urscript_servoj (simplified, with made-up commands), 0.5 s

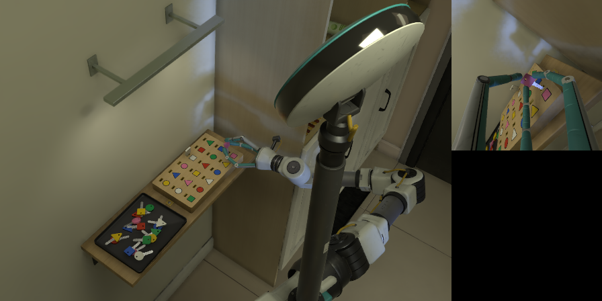R joints 50 82 -71 113 -40 -19 -62, 685 -324 79, 94 26 -20, -19 -7 -98, 27, tips 0 -18 199, 18 10 199, -18 9 200. Torso joints 299. Base. Camera -318 538 1514, 51 -43 -74, -62 -78 3
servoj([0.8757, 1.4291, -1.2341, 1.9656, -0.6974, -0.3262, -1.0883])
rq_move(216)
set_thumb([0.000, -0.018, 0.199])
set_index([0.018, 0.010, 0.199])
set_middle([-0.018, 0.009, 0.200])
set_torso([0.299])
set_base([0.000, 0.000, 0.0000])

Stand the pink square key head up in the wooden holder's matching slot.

servoj([0.8401, 1.4338, -1.2245, 1.9620, -0.7285, -0.3252, -1.0613])
rq_move(237)
set_index([0.015, 0.010, 0.198])
set_middle([-0.015, 0.008, 0.199])
